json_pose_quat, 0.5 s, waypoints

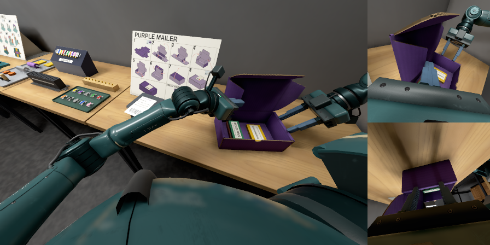R 279 -453 80, 22 61 -76, -94 33 0, 50. L 366 -293 138, 9 -95 -31, -100 -10 0, 0. Base. Head -16 48. Camera 104 -20 399, 65 -19 -74, -28 -96 0
{"right": {"position": [0.279, -0.453, 0.080], "rotation": [0.282, -0.541, 0.766, 0.201], "gripper": 0.050}, "left": {"position": [0.366, -0.293, 0.138], "rotation": [0.394, 0.598, -0.544, 0.437], "gripper": 0.000}, "base": [0.000, 0.000, 0.000], "head": [-0.286, 0.831]}

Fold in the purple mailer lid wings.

{"right": {"position": [0.279, -0.452, 0.067], "rotation": [0.274, -0.542, 0.770, 0.196]}, "left": {"position": [0.320, -0.273, 0.139], "rotation": [0.396, 0.597, -0.547, 0.434], "gripper": 0.001}}
